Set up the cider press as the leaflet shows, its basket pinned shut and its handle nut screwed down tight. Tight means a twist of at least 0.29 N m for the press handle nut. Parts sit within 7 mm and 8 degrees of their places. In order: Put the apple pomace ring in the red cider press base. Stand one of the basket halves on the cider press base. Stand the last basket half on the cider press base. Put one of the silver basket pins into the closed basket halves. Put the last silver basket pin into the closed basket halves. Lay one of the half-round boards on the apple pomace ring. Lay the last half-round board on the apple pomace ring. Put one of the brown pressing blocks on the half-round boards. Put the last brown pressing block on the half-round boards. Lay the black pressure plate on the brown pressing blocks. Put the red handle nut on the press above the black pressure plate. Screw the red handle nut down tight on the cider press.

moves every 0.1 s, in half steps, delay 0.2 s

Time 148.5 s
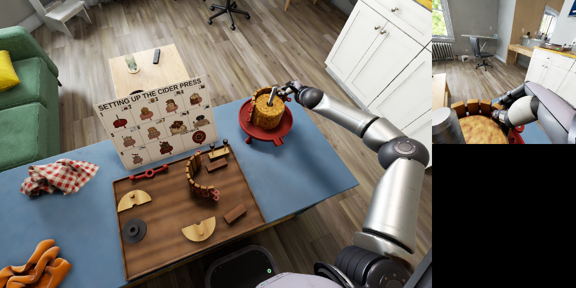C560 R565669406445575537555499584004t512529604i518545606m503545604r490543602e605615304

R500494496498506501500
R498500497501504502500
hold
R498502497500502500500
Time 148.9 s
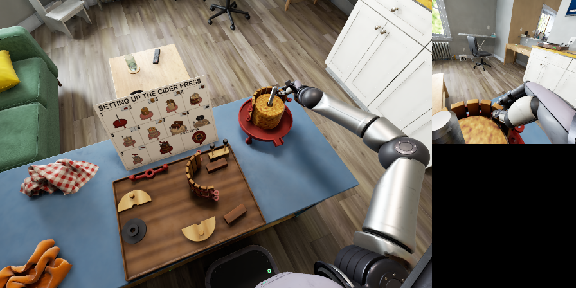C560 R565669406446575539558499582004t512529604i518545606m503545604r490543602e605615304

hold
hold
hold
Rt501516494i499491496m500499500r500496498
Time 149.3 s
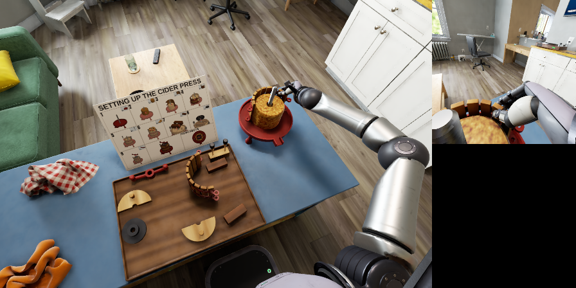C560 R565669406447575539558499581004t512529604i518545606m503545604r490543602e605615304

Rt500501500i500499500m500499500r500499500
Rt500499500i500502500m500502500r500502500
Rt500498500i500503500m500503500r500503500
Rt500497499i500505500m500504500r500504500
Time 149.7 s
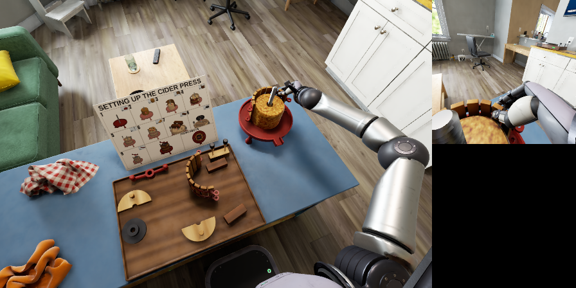C560 R565669406447575539558499581008t512526605i518547606m503546604r490544602e605615304

Rt500493499i500510499m500509500r500509500
Rt500493500i500511499m500511501r500515500
Rt500496500i500508499m500508501r500511500
Ri499503500
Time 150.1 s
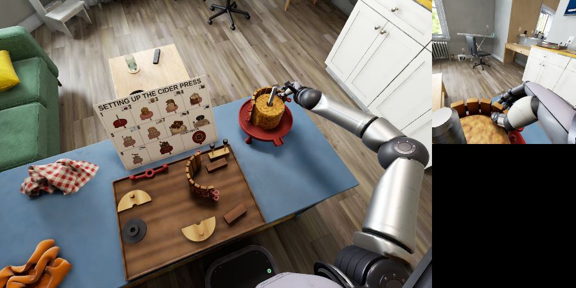C560 R565670406447575539558500581022t512521604i518556605m503555604r490553602e605615304

hold
hold
hold
hold
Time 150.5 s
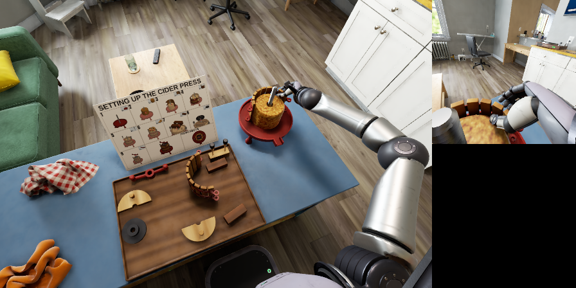C560 R565670406446575539558500581026t512520604i517559605m503558605r490559602e605615304

hold
hold
R496498498
hold
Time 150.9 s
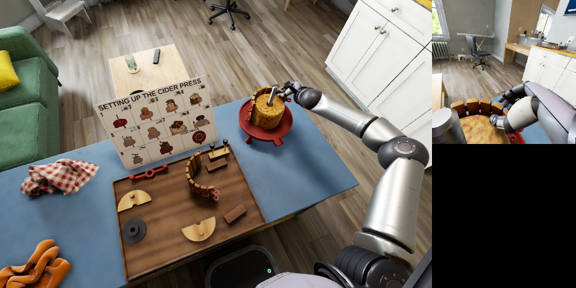C560 R565670406446575539558500581026t512520604i517559605m503558605r490559602e605615304

hold
hold
hold
R499484498
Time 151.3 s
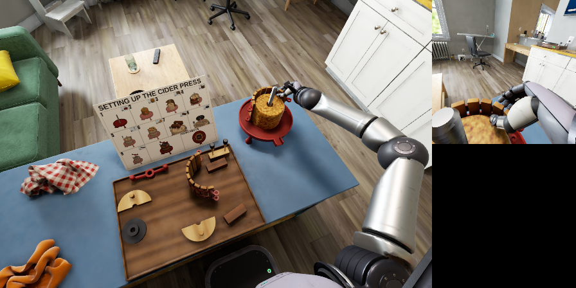C560 R565670406446575539558500581026t512520604i517559605m503558605r490559602e605615304

R499470498
R499452498
R500446496
R500448496
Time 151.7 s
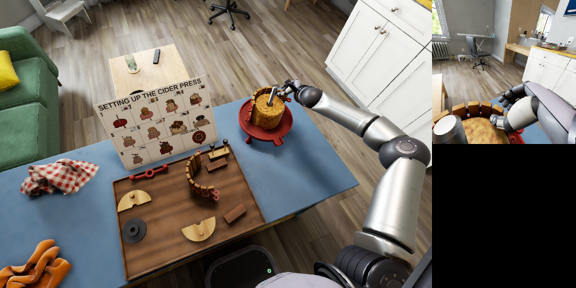C560 R565666406447575539558500581026t512520604i517559605m503558605r490559602e605614303

R501460497
R499474498
hold
hold
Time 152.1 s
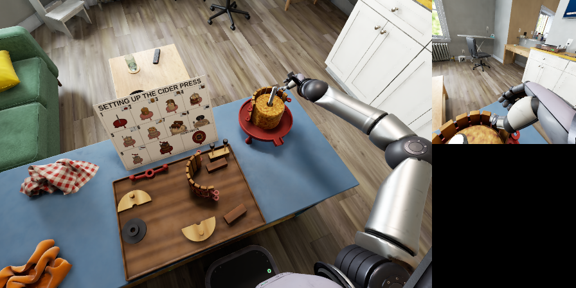C560 R565659406447575539558500581026t512520604i517559605m503558605r490559602e606611302

hold
hold
R497496479502502499500t500497501i500503500m500503501r499503500
R497492458501506497500
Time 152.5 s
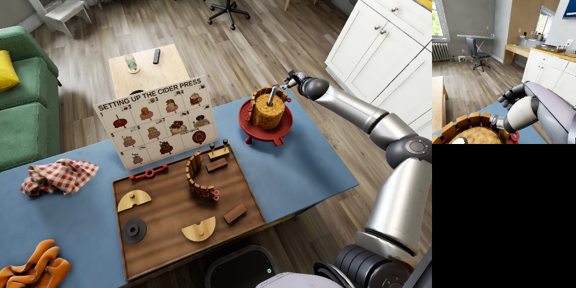C560 R565658406447575539558500581026t512520604i517559605m503558605r490559602e606611302

R493486428501510495500t500498500
R491480406503514494500r500501500e558502457
R486480388505518493500
R480484382504520491500
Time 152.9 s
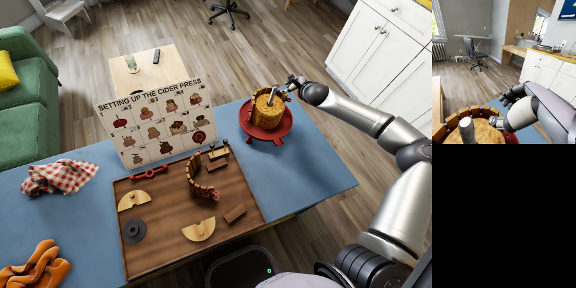C560 R564656393451576543563497577032t512517604i517562606m503561606r489562602e613610297

R465498384505524488500
R449516393504528486500
R435534415504530486500
R427546438504530486500
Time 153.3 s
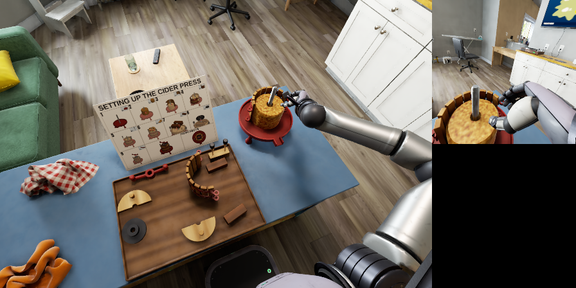C560 R559657375463578551574490567032t512517604i517562606m503561606r489562602e618610293

R435546464503524489500
R450538478502518492500
R471522489
R487510494
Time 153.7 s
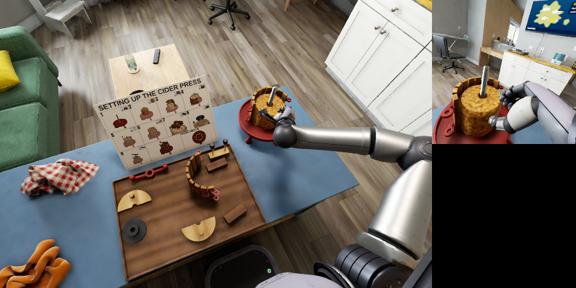C560 R549664369475578557581485556032t512517604i517562606m503561606r489562602e606607301

hold
hold
hold
B500503500
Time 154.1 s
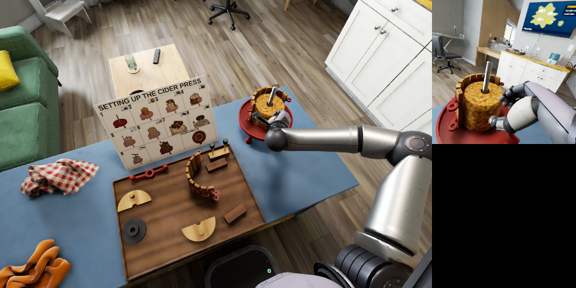C560 R548665368476578557582484555032t512517604i517562606m503561606r489562602e603607303

B500511500
B500522500
B500534500
B500544500
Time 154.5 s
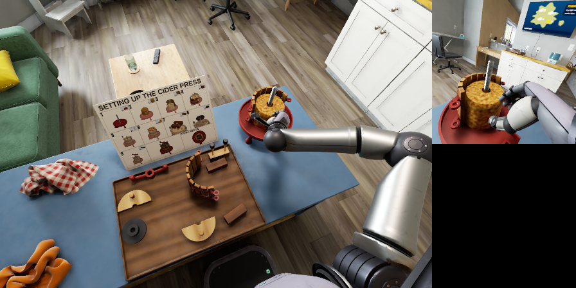C560 R545665367476578557582485555032t512517604i517562606m503561606r489562602e599607301

B500553500
B500559500
B500563500
B500565500
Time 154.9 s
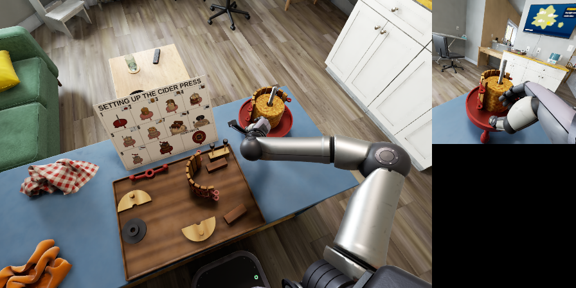C560 R524665359476578557582484556032t512517604i517562606m503561606r489562602e578607293

B500565500
B500563500
B500558500
B500551500
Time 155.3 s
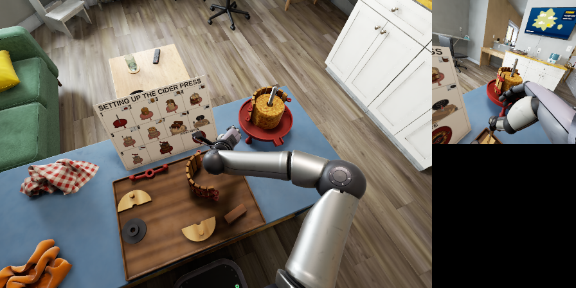C560 R497665348476578557582484555032t512517604i517562606m503561606r489562602e552607283

B500542500
B500532500
B500521500
R503500501 B500509500
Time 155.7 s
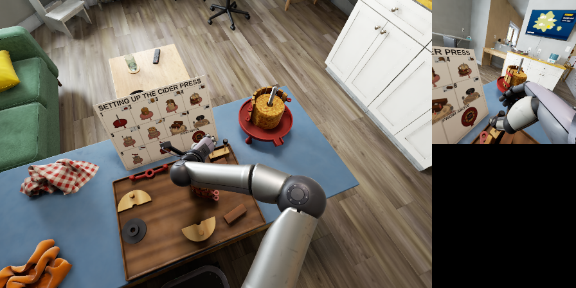C560 R480665341476578557582484555032t512517604i517562606m503561606r489562602e535607276

hold
hold
hold
hold
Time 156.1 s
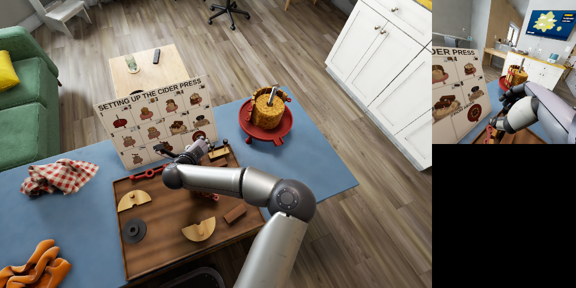C560 R478665341476578557582484555032t512517604i517562606m503561606r489562602e533607275

hold
hold
hold
R491502480501506497500
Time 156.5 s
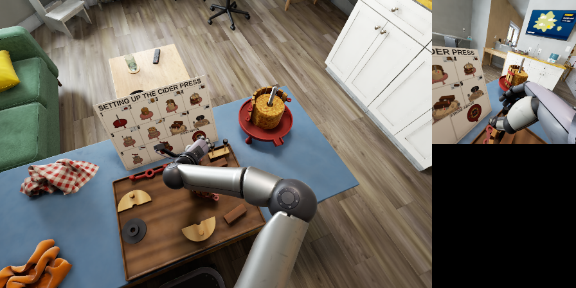C560 R478665341476578557582484555032t512517604i517562606m503561606r489562602e533607275

R479506459501512495500
R463510429501520490500
R454514409502526487500
R445518393501530486500e401492532
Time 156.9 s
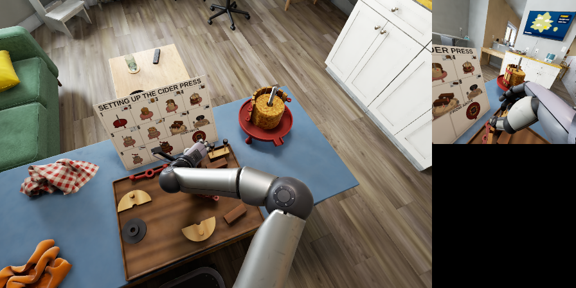C560 R476666335482579559584482551032t512517604i517562606m503561606r489562602e528606277

R444522387502532483500e373482528
R445520389502532483500e356470514
R449518396503530485500e355466501
R458512416500526488500e377470491
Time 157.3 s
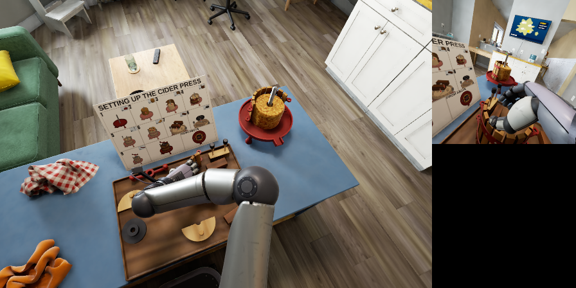C560 R466670315501579561591473533032t512517604i517562606m503561606r489562602e509604282

R471508438499520491500e407478487
R483504463e445486488
hold
hold
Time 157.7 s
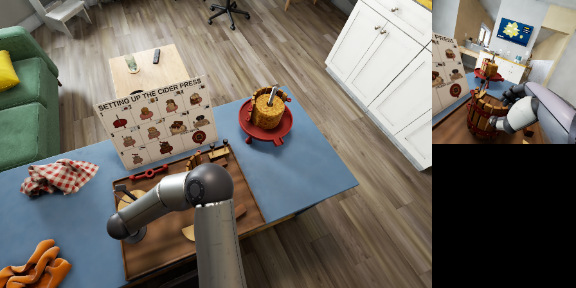C560 R462672305512579561592468523032t512517604i517562606m503561606r489562602e491599280

hold
R499500498
hold
hold
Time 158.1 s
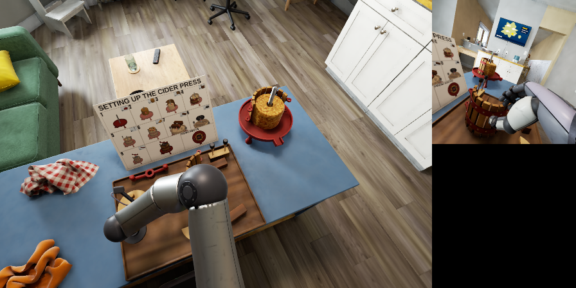C560 R462672305512579561592469523032t512517604i517562606m503561606r489562602e490599280

hold
R500500500
hold
hold
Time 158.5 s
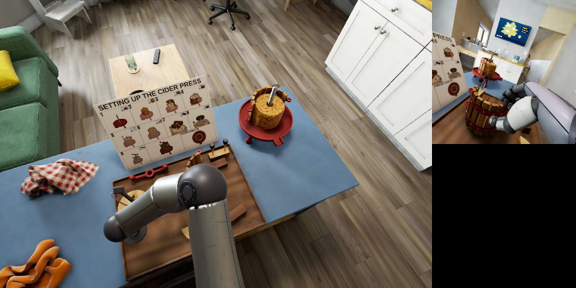C560 R462672305512579561592469523032t512517604i517562606m503561606r489562602e490599280

R512500509e502488496
R525500523502498499500e506474490
R540498537502496499500e509460483
R548498544e519462485
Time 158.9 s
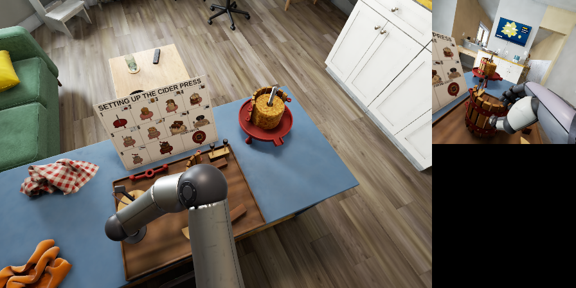C560 R464672307512578561592468523032t512517604i517562606m503561606r489562602e491597279

R546498543500496500500
R535498533499496498500
R521498520
hold
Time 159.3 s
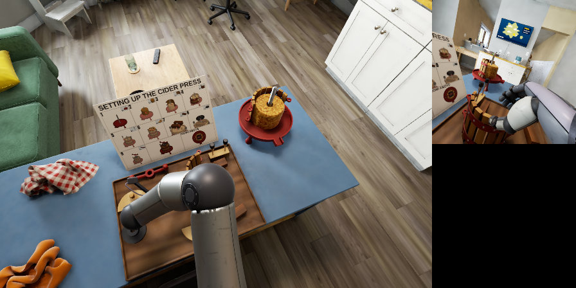C560 R471672314510578561591468525032t512517604i517562606m503561606r489562602e494593277

hold
hold
R499518503
R500536507
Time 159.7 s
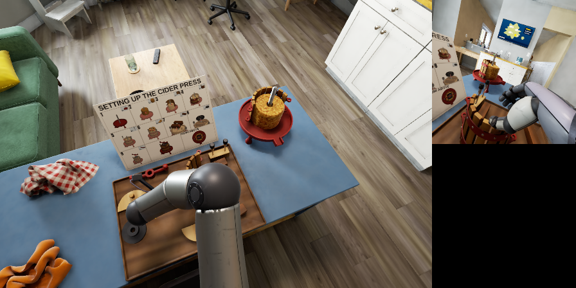C560 R472672315511578561591468526032t512517604i517562606m503561606r489562602e495592277

R501552509
R501554509
R500548504
R500540500
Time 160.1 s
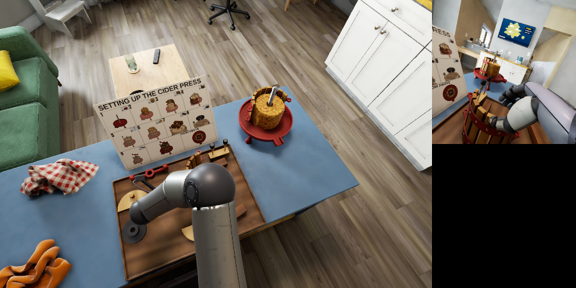C560 R472681317511578561591467526032t512517604i517562606m503561606r489562602e493597279

R499526498
hold
hold
hold
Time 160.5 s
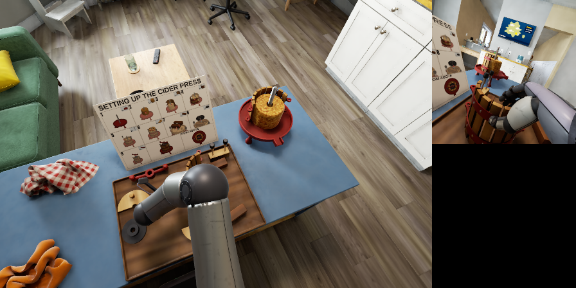C560 R472685317511578561591467526032t512517604i517562606m503561606r489562602e491601281

hold
Rt500505500i500494500m500494500r500494500
hold
Rt500505500i500494500m500494500r500494500
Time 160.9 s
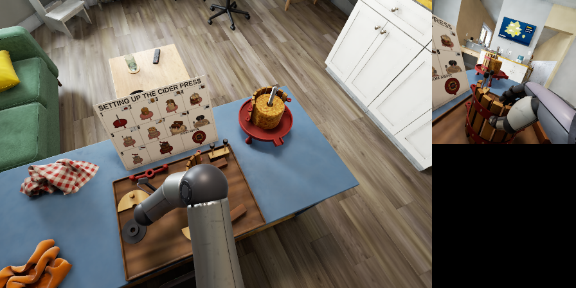C560 R472685317511578561591468526030t512518604i517560606m503560606r489561602e491601281

Rt500504500i500494500m500494500r500494500
Rt500504500i500494500m500494500r500494500
Rt500504500i500494499m500494499r500500499
Rt500504500i500494499m500494499
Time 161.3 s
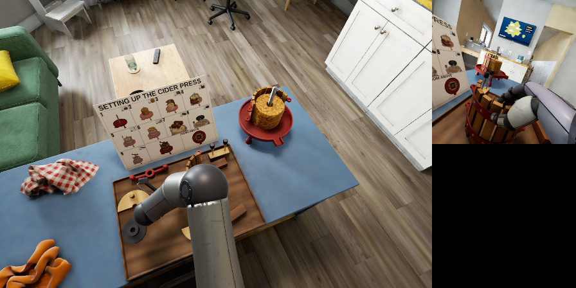C560 R472685317511578561591468526014t512524604i517551606m503551606r489553603e491601281

Rt500504500i500495500m500494500r500502500
Rt500504500i500501500m500495500
Rt501506498i500498499m500499499
Rt502517494i500491496m501496497r500498499
